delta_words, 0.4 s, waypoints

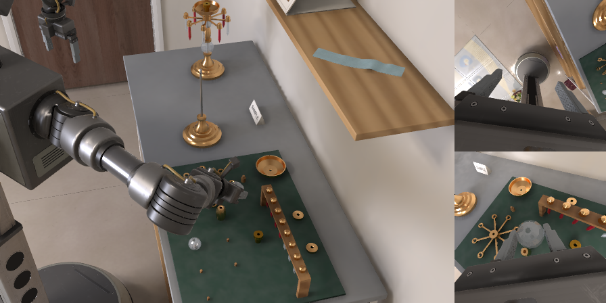R 39 1178 1119, 42 70 58, 81 0 -58, 53. L -502 948 1487, 0 100 0, 82 0 -57, 110. Base. Camera 1312, 1 68 74, 100 -1 0

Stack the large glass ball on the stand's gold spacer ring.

R left 14 up 55 away 157 tipaway 0 close 10 L away 1 tipaway 0 B500500500
